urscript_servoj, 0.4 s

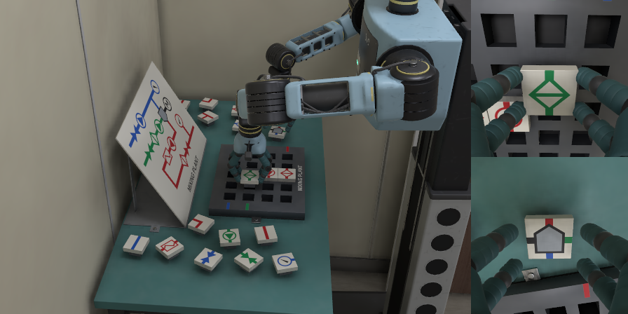R joints -32 61 1 127 -130 80 47, 292 -341 838, 0 0 -100, -96 27 0, 53, tips 19 -35 131, 19 35 131, -19 34 131, -19 -34 131. L joints 84 -1 -118 84 -94 61 84, 378 -62 844, 0 0 -100, 100 -6 0, 43, tips 19 29 130, 19 -30 131, -19 -29 131, -19 29 131. Torso joints 767. Base. Camera 384 1282 1808, 2 -83 -56, -100 -2 -1
servoj([-0.5509, 1.0660, 0.0160, 2.2099, -2.2732, 1.4027, 0.8281]) # right
rq_move(134) # right
set_thumb([0.019, -0.035, 0.131]) # right
set_index([0.019, 0.035, 0.131]) # right
set_middle([-0.019, 0.034, 0.131]) # right
set_ring([-0.019, -0.034, 0.131]) # right
servoj([1.4620, -0.0199, -2.0634, 1.4736, -1.6410, 1.0696, 1.4741]) # left
rq_move(158) # left
set_thumb([0.019, 0.029, 0.130]) # left
set_index([0.019, -0.030, 0.131]) # left
set_middle([-0.019, -0.029, 0.131]) # left
set_ring([-0.019, 0.029, 0.131]) # left
set_torso([0.767])
set_base([0.000, 0.000, 0.0000])

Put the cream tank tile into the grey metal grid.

servoj([-0.5042, 1.0344, -0.0687, 2.1474, -2.3195, 1.3637, 0.8112]) # right
servoj([1.4129, -0.0384, -2.0913, 1.4199, -1.6678, 1.0369, 1.4630]) # left
rq_move(192) # left
set_thumb([0.019, 0.013, 0.127]) # left
set_index([0.019, -0.005, 0.123]) # left
set_middle([-0.019, -0.004, 0.123]) # left
set_ring([-0.019, 0.005, 0.123]) # left
set_base([0.000, 0.000, -0.0001])
